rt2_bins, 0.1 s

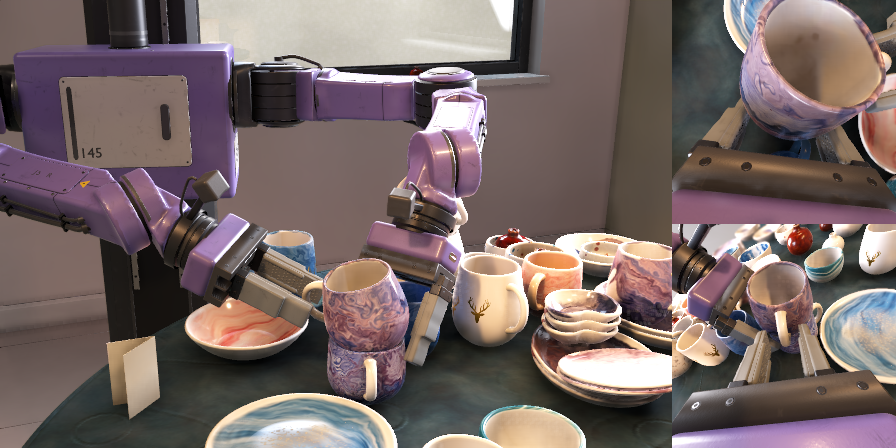R 620 264 99, 29 87 -41, 91 -38 -17, 36. L 627 343 51, 41 -39 -83, -66 -75 2, 78. Camera 1350 237 414, -95 8 -30, 8 100 0

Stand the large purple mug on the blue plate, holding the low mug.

0 128 128 128 128 128 128 157 128 128 128 128 128 128 53
